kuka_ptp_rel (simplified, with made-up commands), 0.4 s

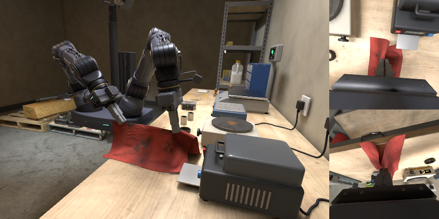R joints -40 70 15 47 -3 46 -39, 498 352 109, 8 65 -75, -99 12 0, 2. L joints 28 31 2 63 -31 74 -110, 497 545 107, 0 21 -98, 100 0 0, 3. Torso joints 496. Camera 1036 672 321, -92 -28 -27, -30 95 3

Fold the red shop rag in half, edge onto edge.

R: PTP_REL {A1 -3.72, A2 -10.92, A3 -0.87, A4 15.39, A5 -0.11, A6 -5.42, A7 6.29}
R: GRIP(4.8)
L: PTP_REL {A1 1.46, A2 -12.46, A3 -0.14, A4 12.64, A5 0.76, A6 -0.83, A7 -1.18}
L: GRIP(5.3)
